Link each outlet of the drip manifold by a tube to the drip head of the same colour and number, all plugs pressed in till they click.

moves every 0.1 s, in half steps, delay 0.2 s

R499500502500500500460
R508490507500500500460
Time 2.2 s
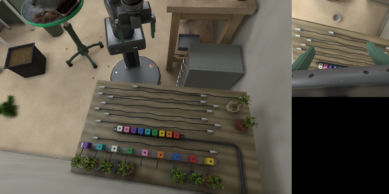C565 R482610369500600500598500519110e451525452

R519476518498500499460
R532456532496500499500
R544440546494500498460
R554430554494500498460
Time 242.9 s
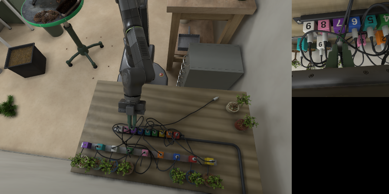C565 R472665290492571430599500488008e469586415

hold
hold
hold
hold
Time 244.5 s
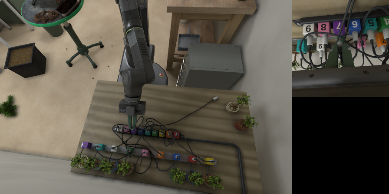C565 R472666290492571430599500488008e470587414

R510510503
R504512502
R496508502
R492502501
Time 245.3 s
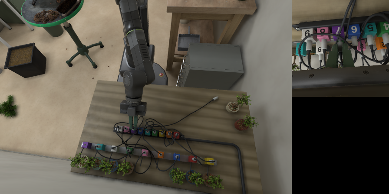C565 R472669291492571430599500488008e470587413

R498508502
R498510502
hold
hold
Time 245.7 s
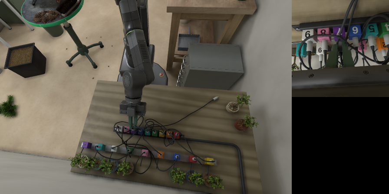C565 R472670291492570429599500488008e470587413

hold
R498510500
R498512500
R498512500
R498514500
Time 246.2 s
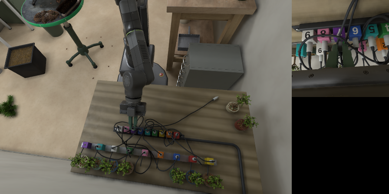C565 R472670291492570429599500488008e470587413

R498516500
R498518500
R498518500
R498520498
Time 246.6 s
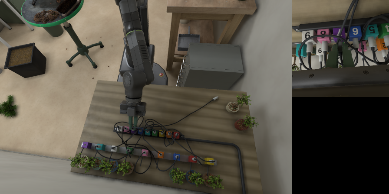C565 R472671291492569428599500488008e470587413

R498522498
R498522498
R498524498
R498524498
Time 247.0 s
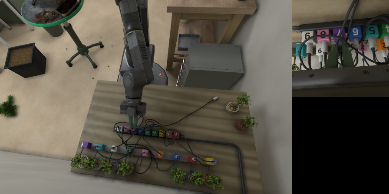C565 R472671291492569428599500488008e470587412

R498524498
R498524498
R498526498
R498526498
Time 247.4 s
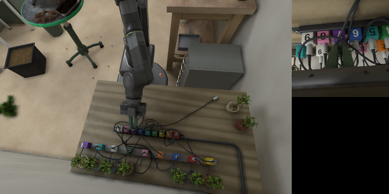C565 R472672291492569428599500488008e470587412

R498528498
R498530498
R498532498
R498534498
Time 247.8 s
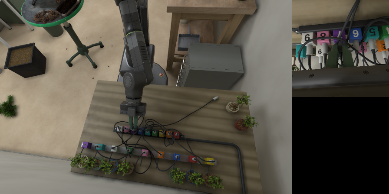C565 R472672291492568428599500488008e470587412

R498538498
R498542498
R498546496
R498548496
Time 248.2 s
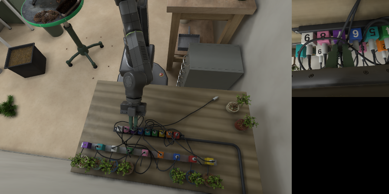C565 R472672291492568427599500488009e470587412

hold
R498544498
R498528498
R498510500
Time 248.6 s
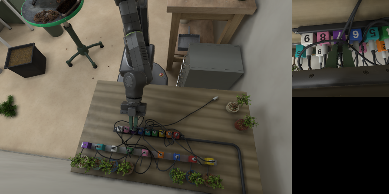C565 R472672290492567426599500488009e470588411

R498498500
R498490502
R500488500
hold
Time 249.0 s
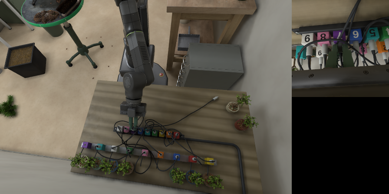C565 R472672290492571430599500488008e470588412

hold
R498490502496500500511
R498494502
R498496500
R498502502
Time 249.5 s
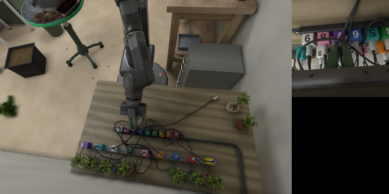C565 R472672290492572431599500488008e470587412

R500504502
R499494506
R502478520
R505460541
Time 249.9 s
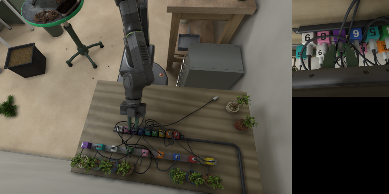C565 R472672290492571430599500488019e470587412

R511440561502502498500
R522428576508504495500
R550436574519514484500
R575454563532522475500
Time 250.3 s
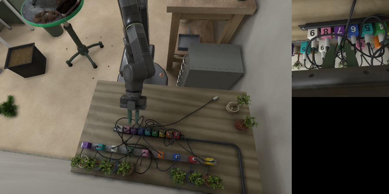C565 R473664298491571430599499487019e468585422

R593478544541526467500
R598494530545528466500
R598502522545530466500
R599502520545530464500
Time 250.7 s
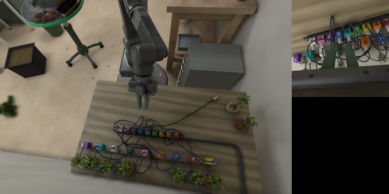C565 R488653312496585447595487472019e468584429

R597502520545530464500
R597504520545530464500
R597504520545530464500
R597504520545530464500
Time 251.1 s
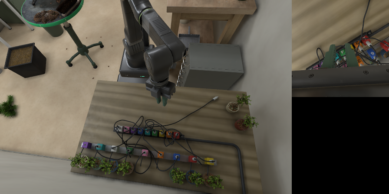C565 R506653316509596472583477449019e475586418

R597504520543530464500
R597502520543530464500
R596502522545530462500
R595504520545530464500
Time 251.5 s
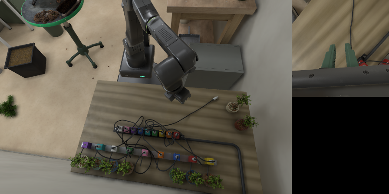C565 R530654320534594502560480423019e480590407

R593510520541528467500
R585520519535524471500
R561528515522514482500
R533528511509506493500
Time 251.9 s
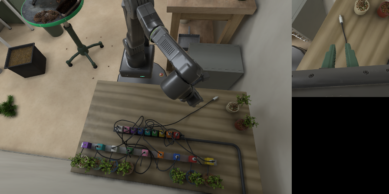C565 R550655324559578520538494408019e484593400

R514518505
R502508502
hold
R498498502
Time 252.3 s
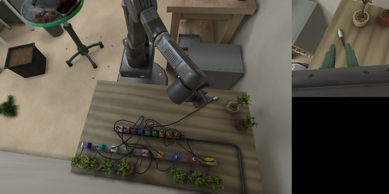C565 R560661327567571523532501405019e487595398

hold
hold
hold
R498496504
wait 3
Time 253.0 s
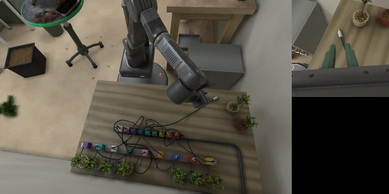C565 R560661327567571523532501405019e487595398

R517516508500492498500
R541536514498482498500
R563556519498474498500
R570566524500472500500
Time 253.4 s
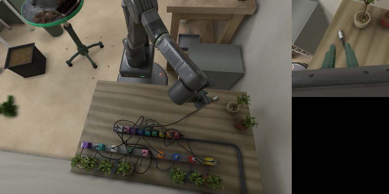C565 R562663328566571525536500407019e487596397

R560568525500480500500
R538560521
R517544513500498498500
R505530506
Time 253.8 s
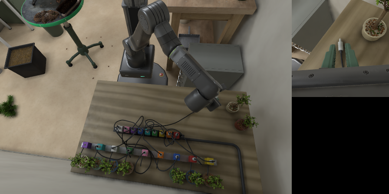C565 R576678332561571536551500414019e498603390

R500516502
hold
hold
R498500502500500500481
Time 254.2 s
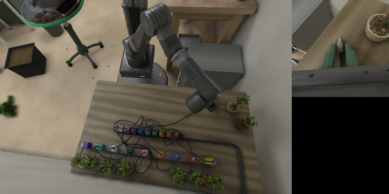C565 R577683333561570536551500414019e500605388

hold
hold
hold
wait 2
R498486500498500502500
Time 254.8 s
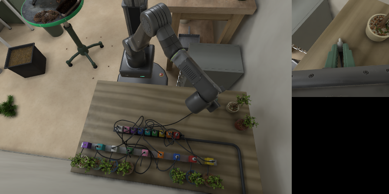C565 R577683333561570537551500414011e500605388

R498462500496498504500
R498434504485492509500
R498414504468484517500
R492408501458480526500
R480410496453476530500
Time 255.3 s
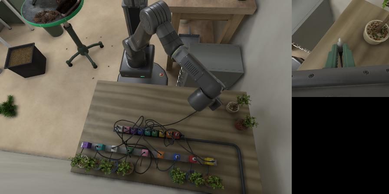C565 R577676333558574534553497416011e500603391

R455424486455476528500
R420446473460480525500
R393466463468484521500
R383482460474488518500
